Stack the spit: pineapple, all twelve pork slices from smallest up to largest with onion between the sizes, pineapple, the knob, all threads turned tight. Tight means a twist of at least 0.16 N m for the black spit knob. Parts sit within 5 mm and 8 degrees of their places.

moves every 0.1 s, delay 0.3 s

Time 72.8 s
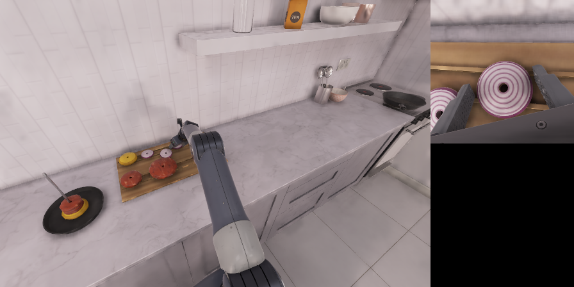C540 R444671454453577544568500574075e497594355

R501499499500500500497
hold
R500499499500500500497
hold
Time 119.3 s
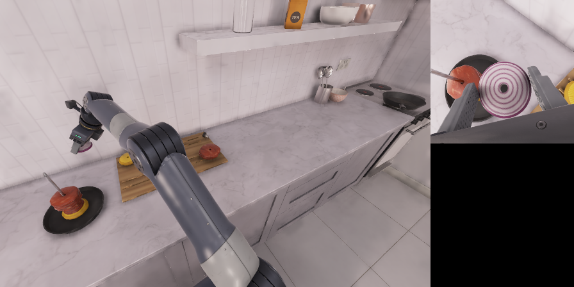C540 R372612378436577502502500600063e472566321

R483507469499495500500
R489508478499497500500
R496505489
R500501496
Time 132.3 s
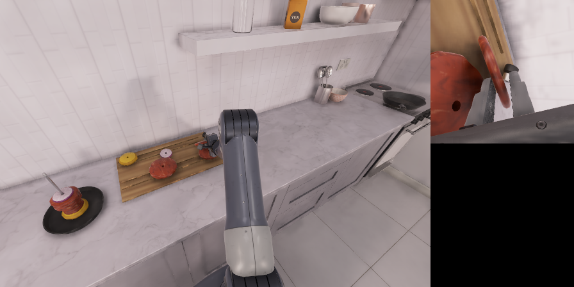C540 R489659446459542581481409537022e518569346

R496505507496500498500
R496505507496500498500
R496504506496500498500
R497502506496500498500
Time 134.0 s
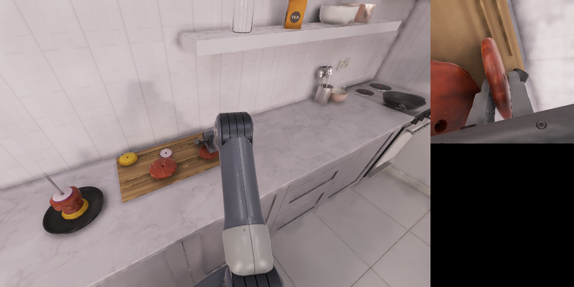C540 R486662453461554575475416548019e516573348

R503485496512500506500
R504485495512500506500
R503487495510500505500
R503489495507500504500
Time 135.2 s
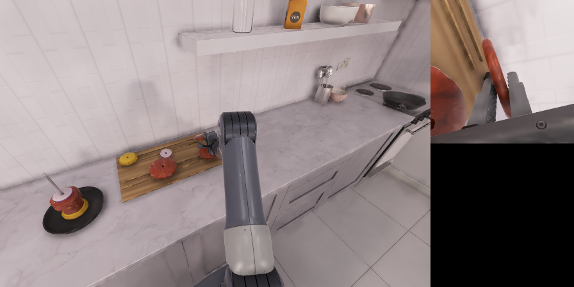C540 R487653450456527586487404524017e518572348

R489475489
R477469480502502500500
R467470473503503501500
R460473467503503501500
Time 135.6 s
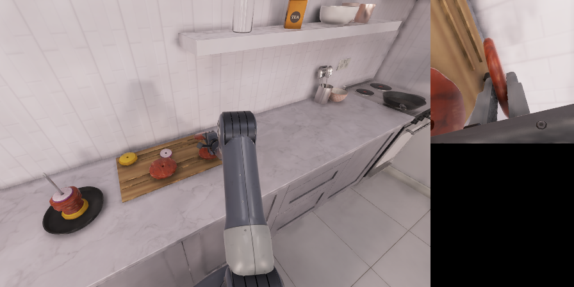C540 R486651450456526586488404524014e517571346

R457475464503503501500
R455477463504503501500
R454479462504504501500
R455480462504504501500
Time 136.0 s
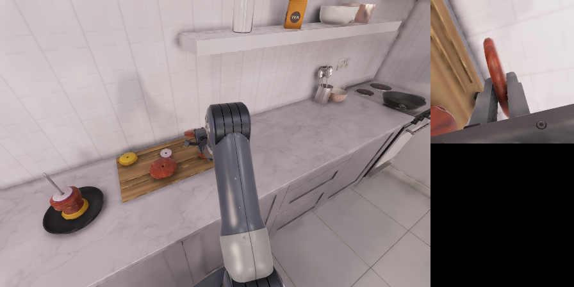C540 R473639439459523588490403521014e509560336

R455482463504504501500
R455483462505504501500
R455484462505504501500
R455484463504504501500
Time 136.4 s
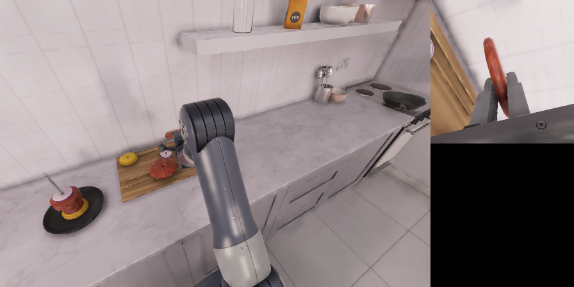C540 R452630422464518591492402516014e498553324

R454484462504504502500
R455486462505504502500
R455487462505504501500
R453487461504504501500
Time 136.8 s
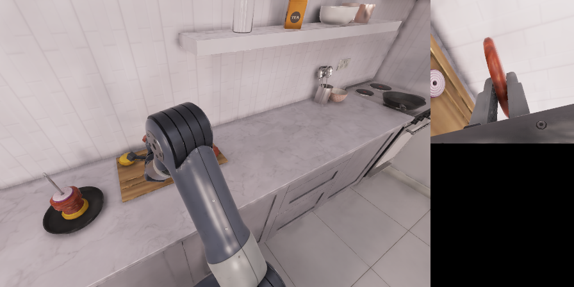C540 R432623405469511594495401510014e487551312

R453487461504504501500
R455488462505503501500
R455489461505503502500
R454490461504504502500
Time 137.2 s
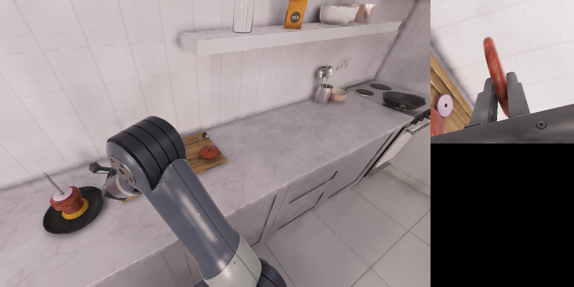C540 R411617388475505597497400504014e475553303

R453490461504504501500
R453492461504503501500
R455493462504502501500
R458496464503502501500
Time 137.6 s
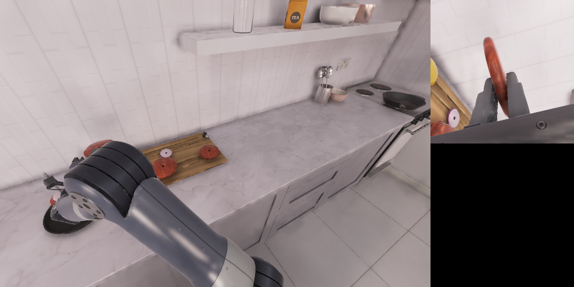C540 R391613371481498598499400498014e463560294

R464499469503502501500
R472503476
R480505482502500501500
R490502491
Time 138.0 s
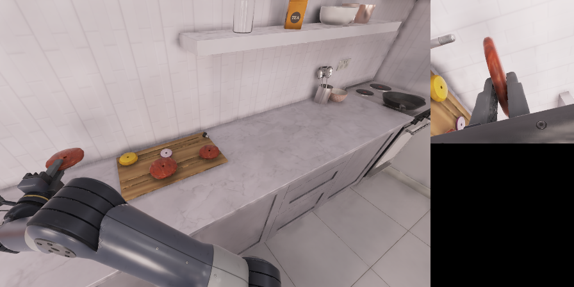C540 R371610354486494599500400494014e451572285

hold
R502498500500500500500
hold
hold
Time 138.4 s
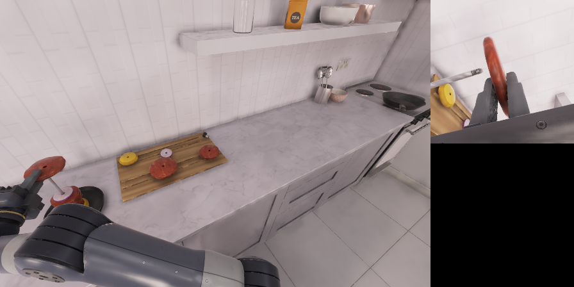C540 R361612346487491599501400491014e444581282

hold
R494502499
R488506498
R491507498
R499505499
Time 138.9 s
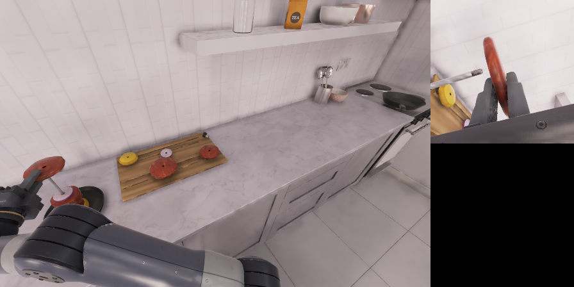C540 R361612346487491599501400491014e444581281

R502504499
R502504499
R501503500
R501502500
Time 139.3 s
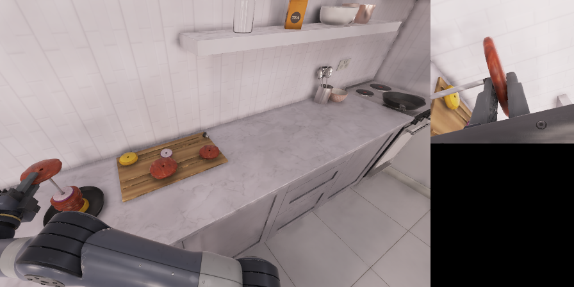C540 R358615346487491599501400491014e442586281

hold
hold
hold
hold
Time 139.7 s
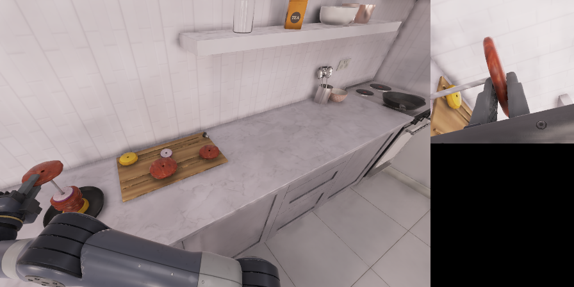C540 R357617346487491599501400491014e441587281

hold
R503498500
hold
hold
R502499500
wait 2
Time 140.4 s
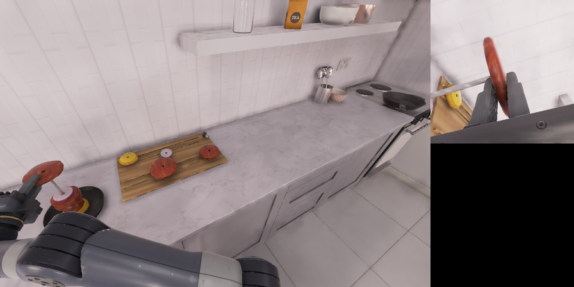C540 R358617346487491599501400491014e442587281

hold
R502507500
R502517500499500500500
R501527500496500499500
R501532500494500499500
R502531499494500500500
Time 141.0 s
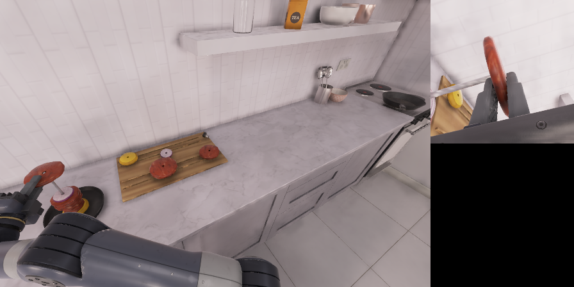C540 R358620346487491599501400492014e441587281

R502530499493500499500
R502524500493500499500
R502519500494500500500
R502513500496500500500
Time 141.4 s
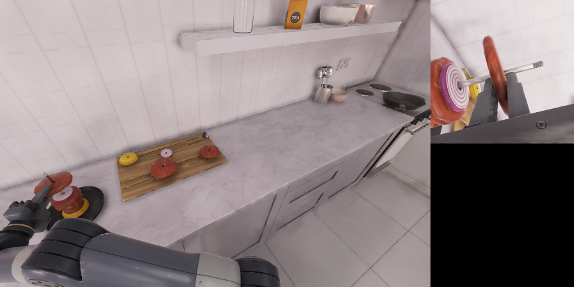C540 R358633346487500599500400500014e439592281

R501508500497500500506
R501501500
R502497500
R502497500
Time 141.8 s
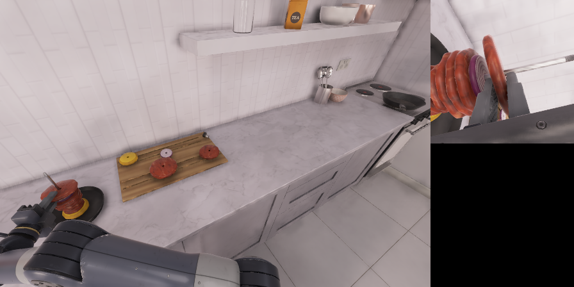C540 R358641346487508599499400508014e439594282

hold
hold
hold
hold
R502498493
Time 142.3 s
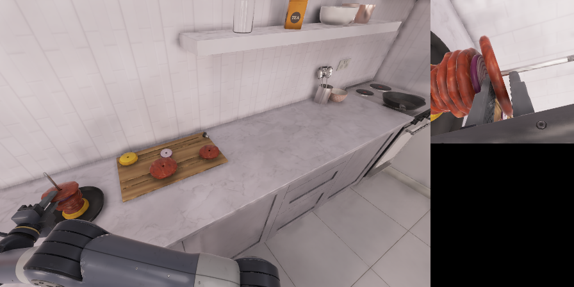C540 R358641346487509599499400509020e439594282

R503498485
R504498475
R505499470
R504499473
R506499480500501499510
R517497486500500499500
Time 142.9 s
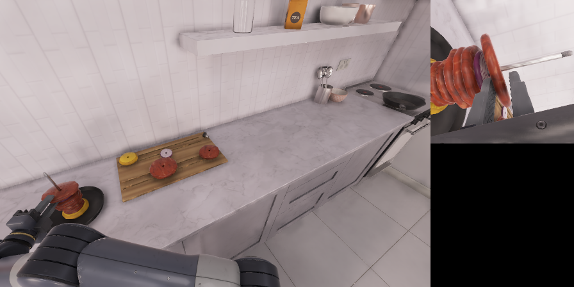C540 R359641340487509599499400509020e439593278

R531494491499499500500
R544494504498498500500
R554496517498497500500
R558498526498497499500
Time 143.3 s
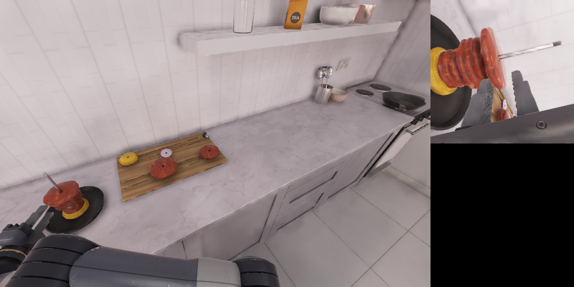C540 R362641330487509599498400509030e440589273

R557500529498498499500
R556501531497498499500
R555501532497497499500
R555502533497497499500
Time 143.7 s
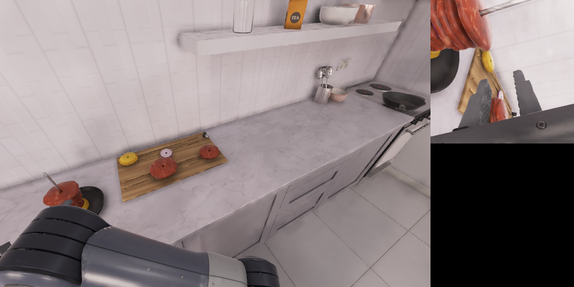C540 R383640336482512598497401512030e450571277

R554503533497497499500
R554503534497496500500
R552502534497496500500
R552503534497497499500
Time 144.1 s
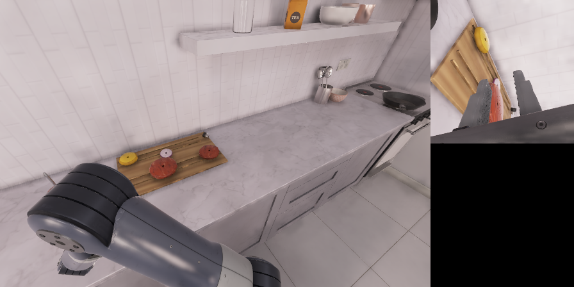C540 R407641350478516596495401515030e462559286

R552503534497497499500
R551504534497496499500
R552504534497496499500
R552504535497496500500
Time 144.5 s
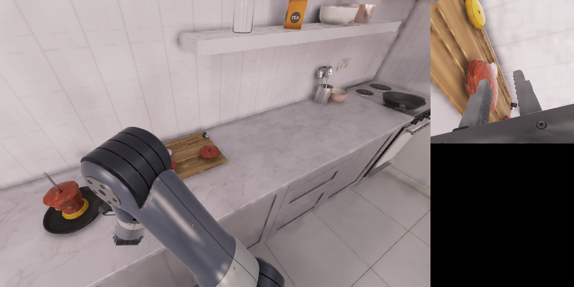C540 R430642365472521594493402519030e474552297

R550504535497496500500
R550505535497496499500
R551506536497497499500
R551507536498497500500
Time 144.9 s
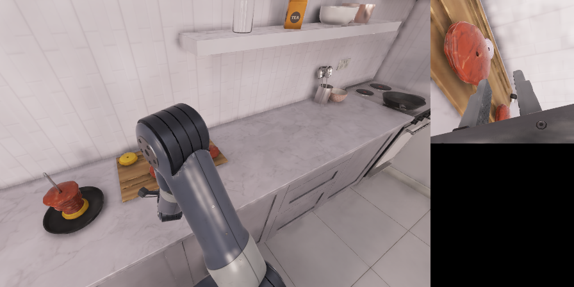C540 R452644381467525591491403523030e488549311

R550507536498496500500
R548508536498496499500
R548510537498497499500
R543512533498497500500
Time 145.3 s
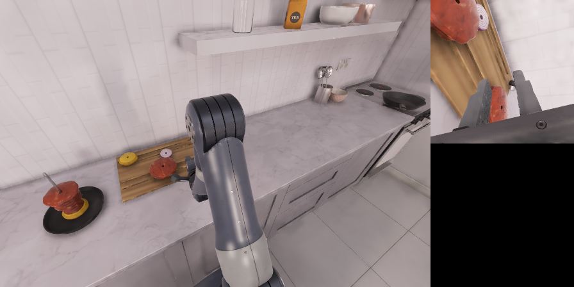C540 R474647397463529588488404527030e505550322

R537514530498498500500
R525515523499498499500
R515515516
R507509508
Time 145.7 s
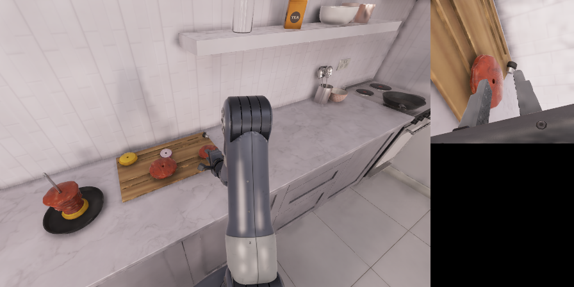C540 R495652413458532585486405529030e521555332

R502502502499500500500
hold
hold
hold
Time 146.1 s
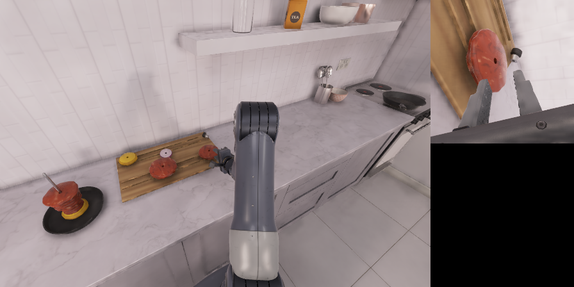C540 R502658421457534584484406530030e527561338

hold
R499499499
R498500499
hold
hold
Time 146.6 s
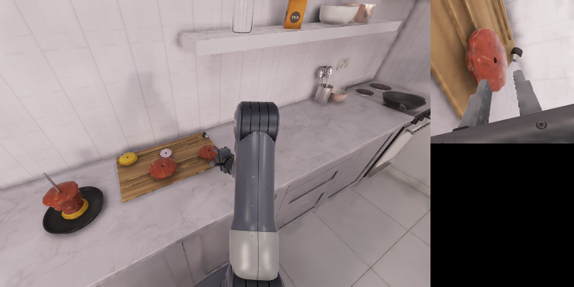C540 R502658421457534583484406531030e527561338

R500499499
hold
R499505500
R498515501
R497520502
R497519503
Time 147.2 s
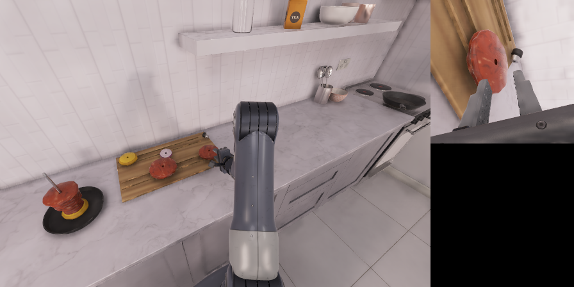C540 R502658421457534583484406531030e526561338

R497514505
R496508506
R496503507
R497500507
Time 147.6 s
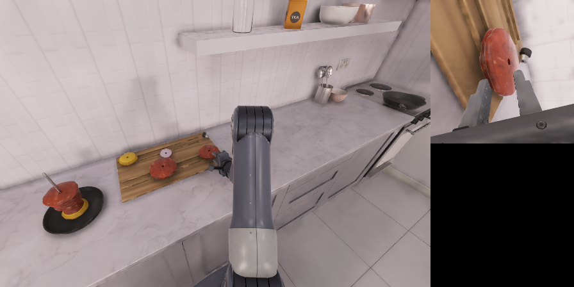C540 R501665422457534584484406531030e526567343

R498498505
R499497502
R499494501
R499490501
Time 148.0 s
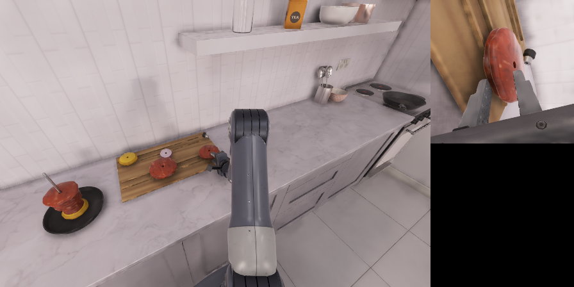C540 R499668425457534583484406531030e524569346

R499486501
R499486501499500499500
R499488502
R499492502498500499500
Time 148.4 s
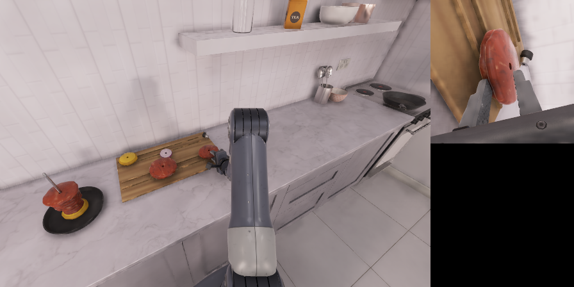C540 R498665426457534584484406531030e524568345

R500496501
hold
R500499499
hold
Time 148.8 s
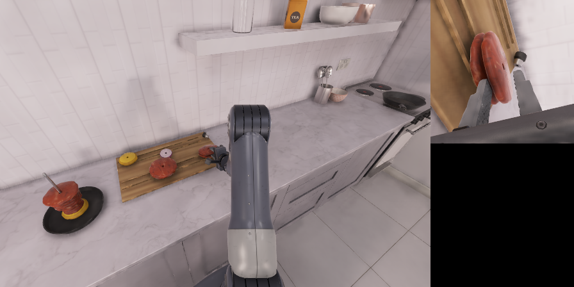C540 R498660427458537583483407533030e523564341

hold
R499498502503500501500
R497497506505500503500
R495497510506500503500
R493497514506500503500
R491498518504500502500
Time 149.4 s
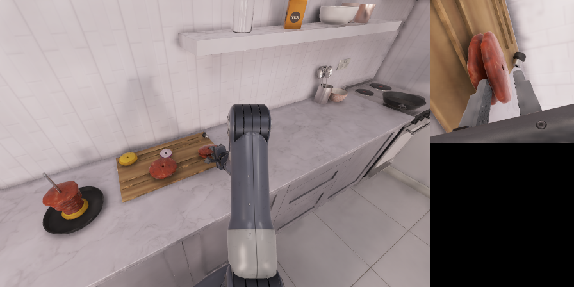C540 R497660428457536583483407531030e523564342

R489498521502500501500
R488500522497500499500
R488500522493500496500
R489502521491500495500
